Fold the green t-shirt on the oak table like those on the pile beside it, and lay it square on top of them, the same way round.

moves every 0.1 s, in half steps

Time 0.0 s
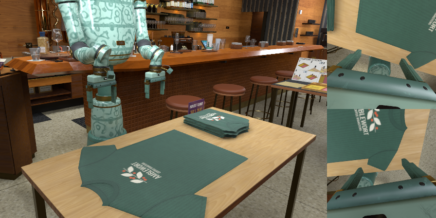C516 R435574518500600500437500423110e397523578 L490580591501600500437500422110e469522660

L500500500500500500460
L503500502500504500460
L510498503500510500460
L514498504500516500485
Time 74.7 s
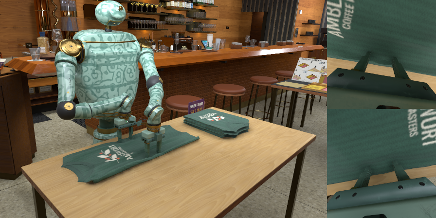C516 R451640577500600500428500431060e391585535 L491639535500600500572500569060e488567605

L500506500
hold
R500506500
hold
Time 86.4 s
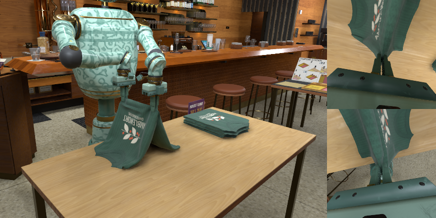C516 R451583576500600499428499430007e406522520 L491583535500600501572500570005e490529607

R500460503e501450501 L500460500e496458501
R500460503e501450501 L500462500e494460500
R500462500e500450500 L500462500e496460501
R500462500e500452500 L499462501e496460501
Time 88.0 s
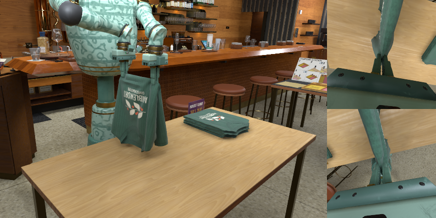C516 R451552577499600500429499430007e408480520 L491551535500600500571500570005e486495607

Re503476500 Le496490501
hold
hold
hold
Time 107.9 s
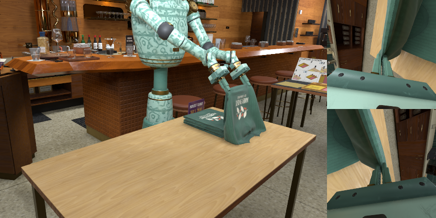C516 R589574601547574451551433447006e502497616 L631574641547574451449567553005e580526735

R490514510501498501500 L489514512503500503500
R492514509501498501500 L490514510
R492512509501500501500 L492512509
R492510506 L493510507
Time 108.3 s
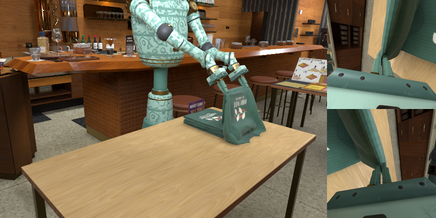C516 R588577603546575452552434446006e501498617 L629577643546575452448566554005e579527737

R494510506 L494508506501500501500
R496506504500500503500 L496506504
hold
R500498500500500500500
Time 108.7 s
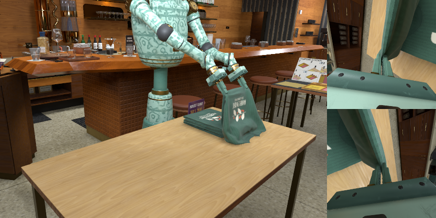C516 R587578603545576453553434446006e501499617 L629578644545576453448565555005e579527737

hold
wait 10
R494504503 L496504504
R490510507501500501500 L492508509501498501500
R486514512503500503500 L489514512503498503500
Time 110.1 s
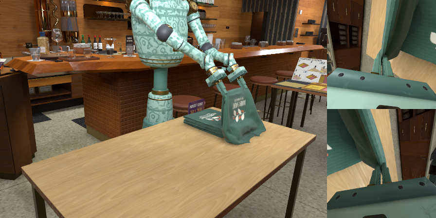C516 R586580604545576453553435445006e501499617 L628579644545576453447565555005e578528737

R488516513503500503500 L486516512503500503500
R485518513503500503500 L485518513503500503500
R483520515504500504500 L485518516503500503500
R481522517503500506500 L482522519504500504500
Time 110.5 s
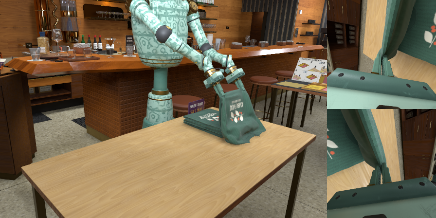C516 R583583607543578455554438443006e500501618 L625583647544578455446563556005e577529739

R481524520503498506500 L481524520504500504500
R479526522504498504500 L481524520504500504500
R478528520504500504500e497506503 L479526522506500506500
R476528522506500506500e499506504 L475528523506500506500
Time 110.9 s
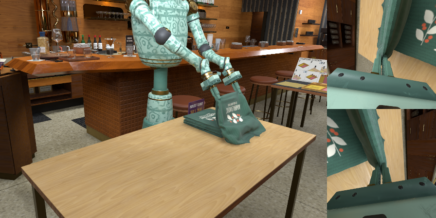C516 R579589611541581458556441442006e498503619 L621588651541581458444559558005e575530741

R477526525506500506500 L477528525506498506500
R472530526507500507500 L475528526504498507500
R472530526507500507500 L472530526506500508500
R472530526507500507500 L472530526509500508500
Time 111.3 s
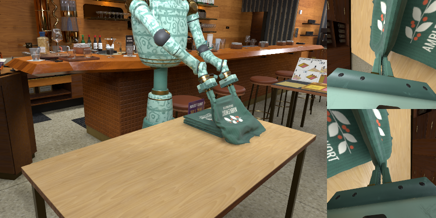C516 R574595616537585462559447439006e497506620 L616595656537584461441554560005e573531744

R474530527509500508500 L472530529509500508500
R472530529509500508500 L472530529509500508500
R472530529509500508500 L472530529509500508500
R472530529507500510500 L472528529509500508500
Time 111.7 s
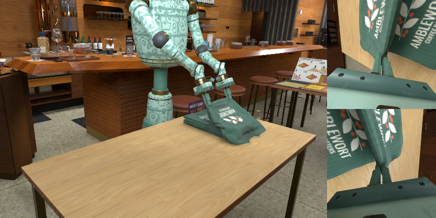C516 R568602622532589467562454436006e495509622 L610601662532589467438546563005e570532747

R472528529510500510500 L472526529509500508500
R472526529509500508500 L472526529509500508500
R472526526509500508500 L471526528509500508500
R472526526509500508500 L472524526509500508500
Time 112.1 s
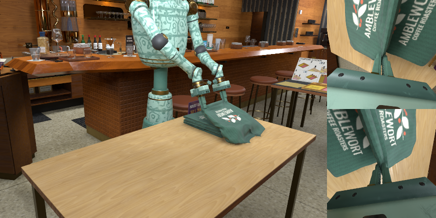C516 R562608628527592473564462434006e494512624 L604607668527592472435539566005e568533749

R475522526509500508500e500504506 L475524526509500508500
R475522526509500508500 L475522526509500508500
R478520523507500507500 L477520525509500508500
R478518520507500507500 L479518522507500507500
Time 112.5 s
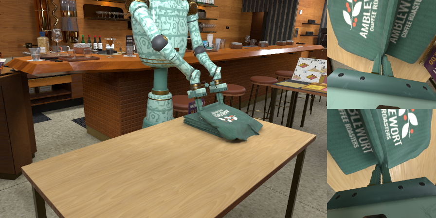C516 R557613633522595478566469432006e494513625 L599612673521595478433531568005e567534750

R479516522507500507500 L481516520507500507500
R482514519507500507500 L482514519506500506500
R483512517506500506500 L483512517506500506500
R486510514504500504500 L485510516504500504500
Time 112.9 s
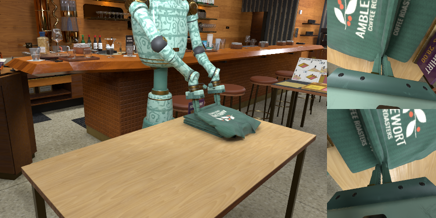C516 R554616637518597482567475430006e493515627 L595616677517597482432525569005e566534751

R486508512504500504500 L488508513504500504500
R493504507 L493504507
hold
hold
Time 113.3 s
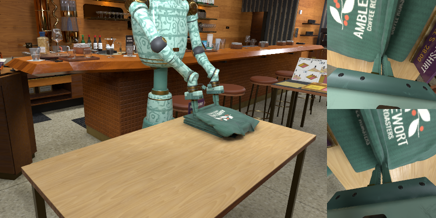C516 R552617639516597484568478430006e493515627 L594617679516597484432523570005e565534751

hold
hold
hold
hold
hold
R497500500
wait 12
R499500501 L499500501
R496502504500500503500 L496502504501500501500
R493504507 L493504507
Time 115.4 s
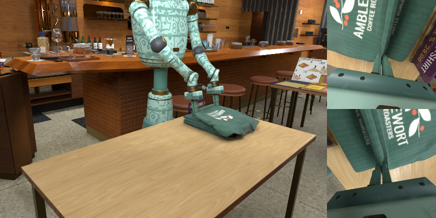C516 R552618639515598484568478430006e493516628 L594617679515597484432522570005e565534751

R492504509503500503500 L492506509503500503500
R490506507 L492506509503500503500
R490506507503498503500 L490506507503500503500
R490506507503498503500 L490506507503500503500
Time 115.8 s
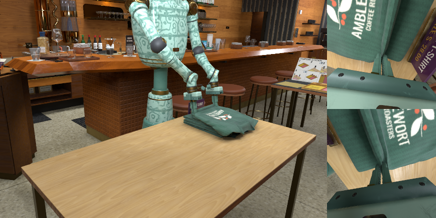C516 R550619640514598485568480430006e492516628 L592618681514598486432520570005e565534751

R492506509503500503500 L492506509503500503500
R490506507503500503500 L492504509503500503500
R492504509503500503500 L492504509503500503500
R490504507502500504500 L492506509503500503500
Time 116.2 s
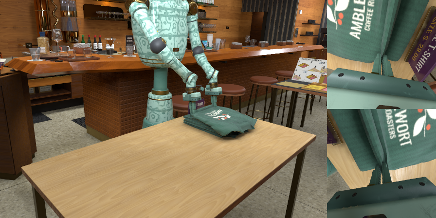C516 R548620642513598487569482430006e492517629 L590619682512598487431518570005e564534752

R490504507502500504500 L492506509503502503500
R490506507503500503500 L492506509503502503500
R490506507503500503500 L492506509503500503500
R490506507503500503500 L492506509
